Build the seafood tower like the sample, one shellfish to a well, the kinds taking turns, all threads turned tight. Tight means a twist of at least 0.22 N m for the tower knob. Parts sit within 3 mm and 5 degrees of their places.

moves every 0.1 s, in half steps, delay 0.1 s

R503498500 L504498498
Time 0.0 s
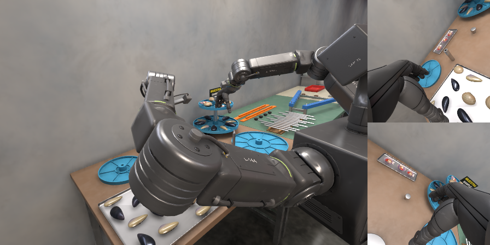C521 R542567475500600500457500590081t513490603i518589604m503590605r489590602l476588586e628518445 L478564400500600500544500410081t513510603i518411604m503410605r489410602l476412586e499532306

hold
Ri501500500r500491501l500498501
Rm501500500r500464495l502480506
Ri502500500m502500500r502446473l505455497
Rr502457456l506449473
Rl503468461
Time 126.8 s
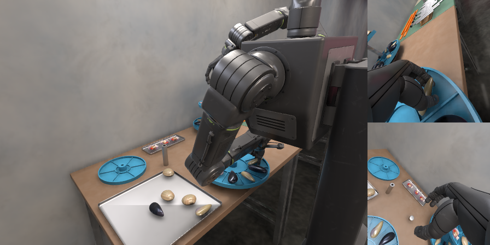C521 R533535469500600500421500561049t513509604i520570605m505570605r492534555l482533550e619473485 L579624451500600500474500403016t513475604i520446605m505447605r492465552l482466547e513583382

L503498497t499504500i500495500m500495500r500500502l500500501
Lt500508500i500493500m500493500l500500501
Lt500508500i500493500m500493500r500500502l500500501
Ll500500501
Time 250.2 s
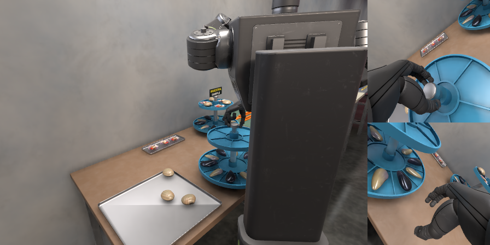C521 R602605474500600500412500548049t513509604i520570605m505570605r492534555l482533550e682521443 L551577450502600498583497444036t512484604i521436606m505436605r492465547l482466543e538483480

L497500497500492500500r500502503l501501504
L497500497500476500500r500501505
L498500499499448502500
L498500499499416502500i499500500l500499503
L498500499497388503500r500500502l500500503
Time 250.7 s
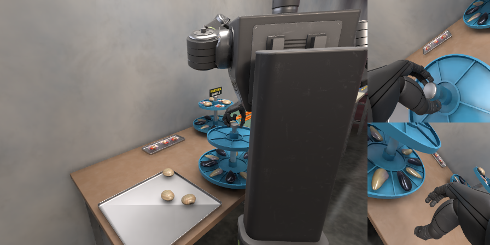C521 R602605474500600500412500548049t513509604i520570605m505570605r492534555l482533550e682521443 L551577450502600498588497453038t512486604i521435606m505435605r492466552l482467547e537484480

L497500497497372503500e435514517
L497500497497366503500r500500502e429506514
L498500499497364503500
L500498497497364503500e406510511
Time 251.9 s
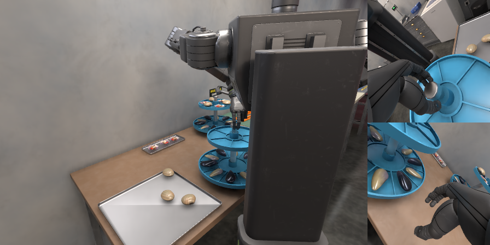C521 R602605474500600500412500548049t513509604i520570605m505570605r492534555l482533550e682521443 L551577450501600498496502600038t512486604i520435606m505435605r491467555l482467550e492493481

L497498497496364502500e363546427
L498498496496378502500t501495500i500506500m500505500e385546429
Re499502502 L500498497497402500500e414540438
Li500506500m500505500
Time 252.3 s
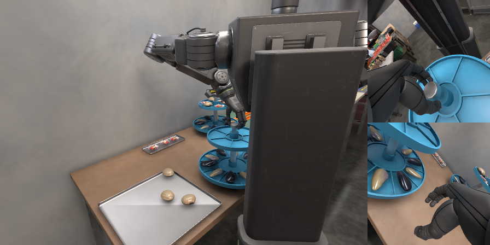C521 R602605474500600500412500548049t513509604i520570605m505570605r492534555l482533550e682521443 L550577450501600498431502573036t512485604i520436606m505436605r491467555l482467550e471499471

L503498497500484500500t500499500i500502499m500504499
L501500498500534500500t501487497i499508498m500506498r500500499
L501500498501578498500t503473491i499514496m500512495r500500498l500500498
L501498498501610498500t504464484i498519494m499516493r500500497l501500498
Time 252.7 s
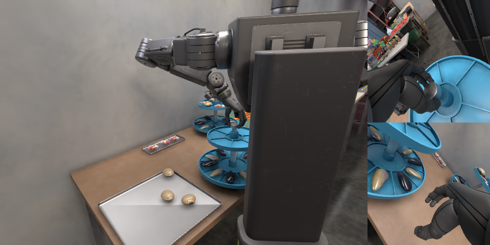C521 R601605473500600500412500548049t513509604i520570605m505570605r492534555l482533550e682521443 L550577450502600498418502558028t513482604i520441605m505441605r491467555l482467550e465503467

L501498496501628496500t503466486
L501498496501636496500t503468487i497520494r500500498l501500498e607508562
L501498496501638496500t502471488i498519494m501514494r500500498e621492560
L501498496503638497500t502475491i498516496m501511496r500500498l500500498e634472558
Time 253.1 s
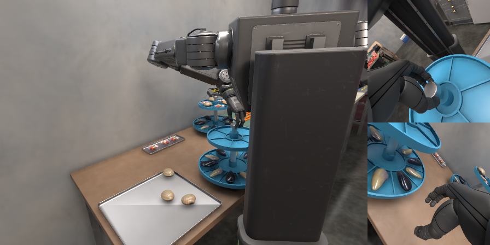C521 R602605474500600500412500548049t513509604i520570605m505570605r492534555l482533550e682521443 L550577450502600498467502594025t513479604i520441605m504443604r491467552l483467547e477505475

L501498496503638497500t501480494i499513497m501508498r500500498l500500498e651442549
L500498497504638498500t500484496i498510498m500506498r500500498e663414538
L498498499504636498500t499488497i499508498m500504499r500499498l500499498e667414520
L498498499504636498500t498492498i499507498m500503499r500499498e653432506
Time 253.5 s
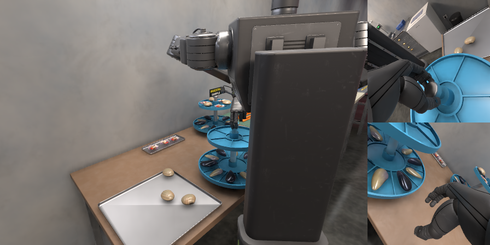C521 R602605474500600500412500548049t513509604i520570605m505570605r492534555l482533550e682522443 L551577450503600498539501592026t514480604i521441606m505442605r492467550l482467545e499498483

L500498500504636498500t498493499i499506499m501502500e640436493
L500498500504638498500t498491498i499508498m501504499r500499499l500499499
L499500502504638498500t500484496i498511497m500507497e598474487
L499500502504638498500t501482494i498514496m500510496
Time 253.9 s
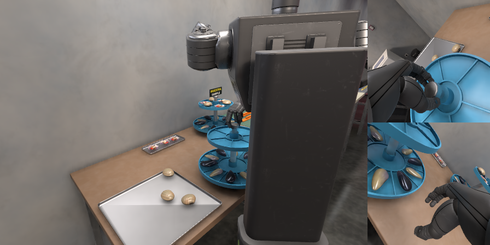C521 R602605474500600500412500548049t513509604i520570605m505570605r492534555l482533550e682521443 L551577450502600498591499542027t512480604i520440606m505441606r492466548l482466544e521488484

L500500500503638497500t502482495i498513497r500499499e578480481
L500498500503624497500t501491498i499506499m500505499r500499500
L500498500503600497500t501500500i500499500m500500501r500501500
Lt501501500i500499500m500499500r500501500
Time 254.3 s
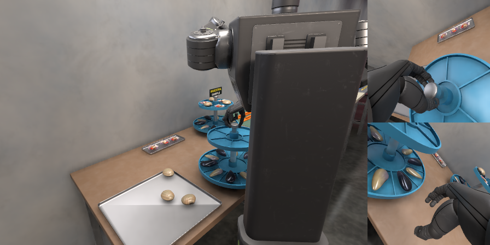C521 R602605473500600500412500548049t513509604i520570605m505570605r492534555l482533550e682521443 L550577450501600498596498471026t511480604i520441605m505441605r492465547l482465543e534485481

L501500498501514498500t501501500i500498500m500498500
L501500498500466500500t500502500i500498500m500498499
L500500497500420500500t500503500i500497500m500498500
L497500497497390500500t500504500i500497500m500497500
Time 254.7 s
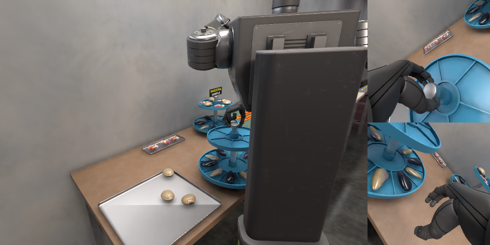C521 R602605474500600500412500548049t513509604i520570605m505570605r492534555l482533550e682521443 L551577450501600498588498453031t512482604i520438606m505438606r492466547l482465543e537484480

L497500497496372502500e432514517
L497500497496366502500e426506515
L498500499497364503500r500500503l500501503
L498500499497362503500t501500500e406510511
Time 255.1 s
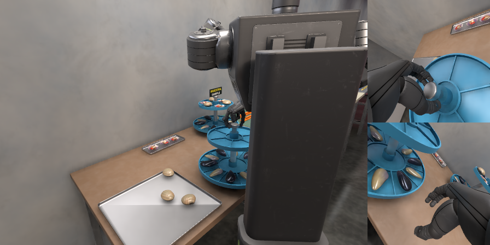C521 R602605474500600500412500548049t513509604i520570605m505570605r492534555l482533550e682521443 L551577450502600498599498513038t512485604i520435606m505435606r492466547l482465543e528486483

L498500499497362503500r500500506l500500504
L497500497497364503500l501501503e374534503
L497500497497364503500m500501500l501501503
L497500497496364502500r500500502l501501502
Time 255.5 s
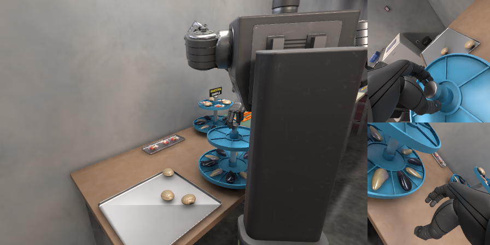C521 R602605474500600500412500548049t513509604i520570605m505570605r492534555l482533550e682521443 L551577450502600498564500577038t512485604i520435606m505435606r492466553l482466547e512489484

L497500497496364502500
L498498499496364502500l500500501e365524462
L498498499497364503500r500500501e360532450
L498498499497364503500e357542438
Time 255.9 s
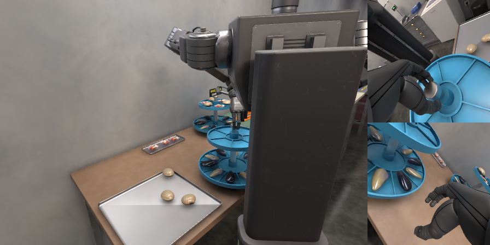C521 R602605474500600500412500548049t513509604i520570605m505570605r492534555l482533550e682521443 L551577450502600498496502600037t512485604i520435606m505436606r492466555l482467549e491493481

L497498497497364503500e363548427
L498498496497378500500t500495501i500505500m500506500e385544429
Re497500503 L498498496497400500500e413540436
L501498496498432499500t500495500i500506500m500506500
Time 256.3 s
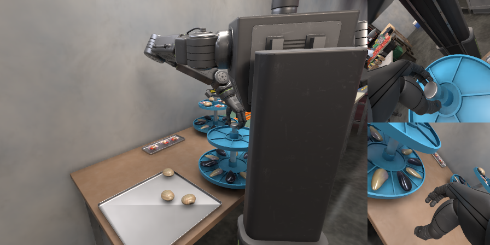C521 R602605474500600500412500548049t513509604i520570605m505570605r492534555l482533550e682521443 L550578450501600499431502573035t512485604i520436606m505437606r492466556l482467550e471500471

L503498497498462499500t501494499m500503499
Lt502480494i499509498m500510496r500500498l500500499
Lt504469488i498514495m500515493l500500498
Lt504472490i498512496m500512495r500500497l501500498
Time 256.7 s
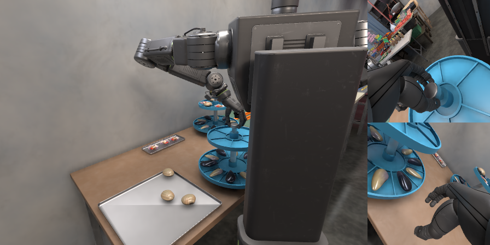C521 R601605474500600500412500548049t513509604i520570605m505570605r492534555l482533550e682521443 L550577450502600498413503549027t512481605i520441606m505442605r492466555l482467550e464503465

Lt503474491m499512496l501500498
Lt503476492r500500498l501500498
L501498496500508500500t503479494i499510498m500510497r500500498l500500498
L501498498500524500500t503482495i499508498m500508497r500500498l500500498
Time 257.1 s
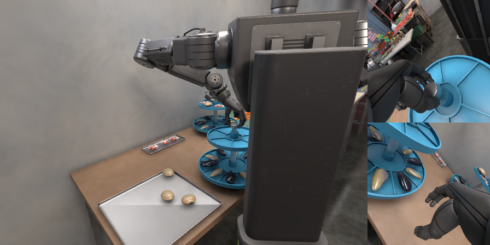C521 R601605474500600500412500548049t513509604i520570605m505570605r492534555l482533550e682521443 L550577450502600498413503549026t512480604i520442605m504442605r492466552l483467547e464503465

L501498498500552500500t502485496i499507499m501506498r500500498l500500498
L500500497503584500500t501488497i499506499m500505498r500500498
L501500496503612497500t500490498i499505499m500505499r500500498l500499498
L501498496503628497500
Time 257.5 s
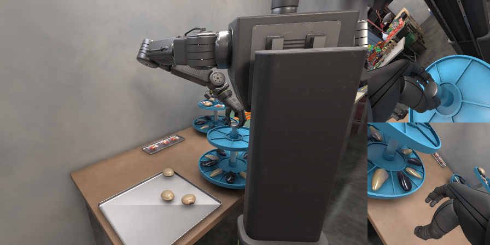C521 R602605474500600500412500548049t513509604i520570605m505570605r492534555l482533550e682521443 L550577450502600498425502566027t513480604i520441606m505442605r492466550l483467545e467504468

L501498496501636496500t500485497i499508498m500507498r499499499e607510562
L500498497503638497500t500483496i499509498m500508498r499499499l500499499e617500559
L500498497503638497500e634470558
L501498498503636497500i499508498r500499499e656438550
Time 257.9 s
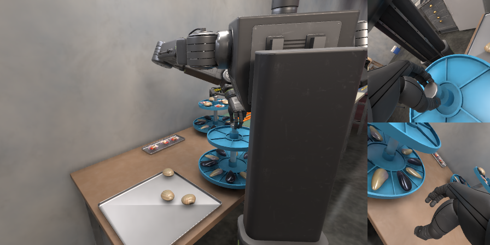C521 R602605474500600500412500548049t513509604i520570605m505570605r492534555l482533550e682521443 L550577450502600498485502599027t513481605i520441605m505442605r492466548l482466543e481505477

L501498498503636497500t500485496m501507497l500499500e669412537
L500498500504636498500t500486497i499507499m501506498r500499499e666408522
L498498499504636498500t499488497i499507499e653430506
L498498499504638498500m500506498e643434493
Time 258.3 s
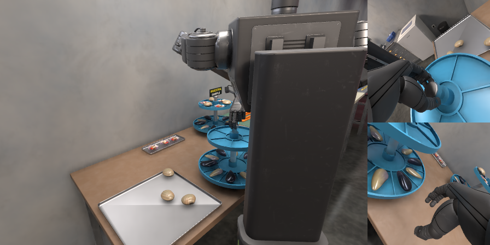C521 R602605474500600500412500548049t513509604i520570605m505570605r492534555l482533550e682521443 L551577450503600498555500583027t514480605i520440605m505442606r492465547l482465543e505495484

L498500499504638498500t498490497
L497500500504638498500t498491498i499506499m500506498e599480486
L499500502504638498500i499507498
L500500500504636495500t500488497i499507498m500507498e575480481
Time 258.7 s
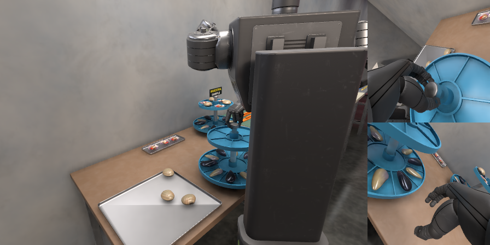C521 R602605474500600500412500548049t513509604i520570605m505570605r492534555l482533550e682521443 L550577450502600498597499525027t513480604i520440606m505441606r492464547l482465543e525487483

L500498500504624495500t500494499i500503499m500504499
L501498498503600497500t501500500i500499500m500501500
Lt501501500i500498501m500499500
L501500498500514497500t501501500i500498501m500498500
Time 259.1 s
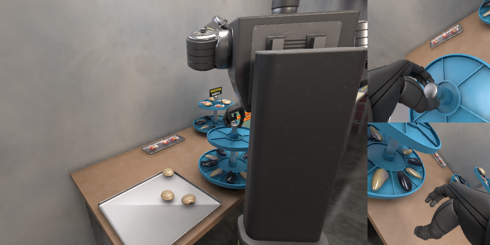C521 R602605473500600500412500548049t513509604i520570605m505570605r492534555l482533550e682521443 L550577450501600498591498458028t511481605i520440605m505441606r492464547l482465543e536484480

L500502500498464499500t500502500i500498500m500498500
L498502499498420499500t500503500i500498500m500498500
L497500497499390502500t500504500i500497499m500496499r500500502l500502502
L497500497497372503500r500501503l500501502e434514518
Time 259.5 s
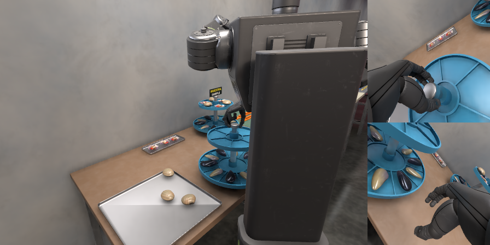C521 R602605474500600500412500548049t513509604i520570605m505570605r492534555l482533550e682521443 L551577450502600498593497463033t512483605i520437606m505437606r492464547l482465543e535485481

L497500497497366503500m500499500r500501506l500502504e429506514
L500500497497364503500m500501500r500501505
L500500497496364502500r500500503l501502503e406510511
L498498499496364502500r500500502l501501502
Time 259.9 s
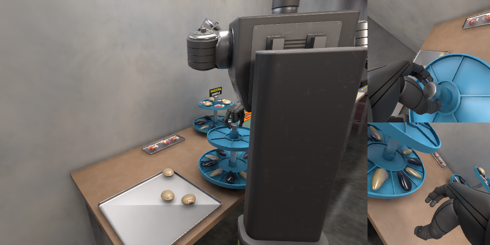C521 R602605474500600500412500548049t513509604i520570605m505570605r492534555l482533550e682521443 L551578450502600498595499531038t512486605i520435605m505435606r492466552l482467546e525487483

L497498497496364502500r500500502e371532503
L497500497497364503500l500500501
L497500497497364503500
L497500497497364503500r500501501l500500501
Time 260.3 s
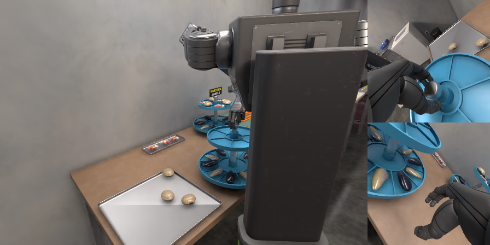C521 R602605474500600500412500548049t513509604i520570605m505570605r492534555l482533550e682521443 L551577450502600498549501587038t512486605i520435605m505436605r492466555l482468549e507490484

L498498499496364502500e365526462
L498498499496364502500l500499501e356536449
L498500499496364502500e357546438
L497500497496362502500e363548427
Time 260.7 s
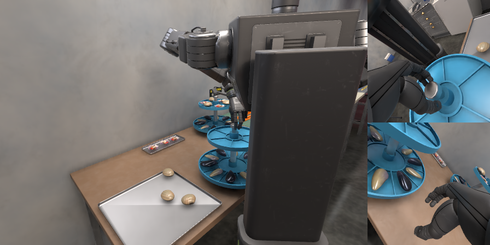C521 R602605474500600500412500548049t513509604i520570605m505570605r492534555l482533550e682521443 L551578450502600498478502598038t512486605i520435605m505436605r492467556l482468550e486494479

L497498497496376502500t500495500i500505500m500505500e385544429
Re499500502 L498496496497400500500e413540436
Lt500495500i500505500m500505500
L503498497500486500500t500498500m500502500
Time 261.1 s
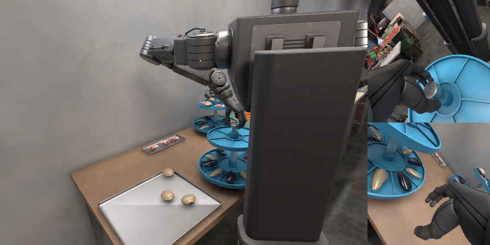C521 R601605474500600500412500548049t513509604i520570605m505570605r492534555l482533550e682521443 L550578450502600498422503562031t512483605i520439605m505439605r492467556l482467550e467501469

L501500498501534498500t502486497i499506499m500506498r500500499l501500499
L501500498501580498500t504472490i498512497m500513495r500500497l501500498
L501500498501610498500t505465485i498516495m500516493
L503498497503628497500t503469487m500514494l500500498
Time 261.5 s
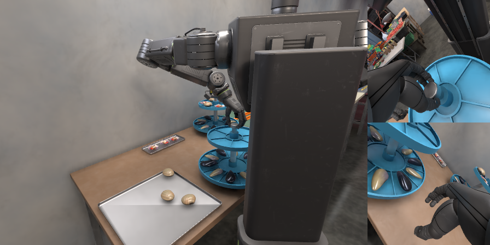C521 R601605474500600500412500548049t513509604i520570605m505570605r492534555l482533550e682521443 L550578450502600498425502566026t513480604i520440605m505441605r492467555l482467549e467504468

L502498494501636496500t502471488i498517495m500516494r500500498l500500498e609506563
L501498496501638496500t501474490i498515496m499514495r500500498e618492561
L501498496503638497500t501478493i498512497m499511496r500500498l501500498e637472557
L501498496503638497500t500482495i498509498m500509497r500500498e653438550
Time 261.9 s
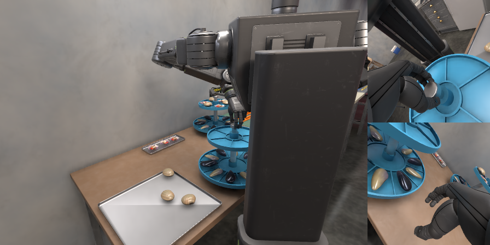C521 R602605474500600500412500548049t513509604i520570605m505570605r492534555l482533550e682521443 L550578450502600498485502599025t513479604i521441605m505442605r492467552l482467547e482505477

L501498496504638498500t499486496i499507498m501507498r500500498l500499498e666418537
L500498497504638498500t498488497i499506499m501505499r500500498l500500498e666412522
L498498499504636498500t498490498i499505499m500505499r500499498l500500498e653430506
L498498499504636498500t498488497i499507499m500506498l500499499e647432491
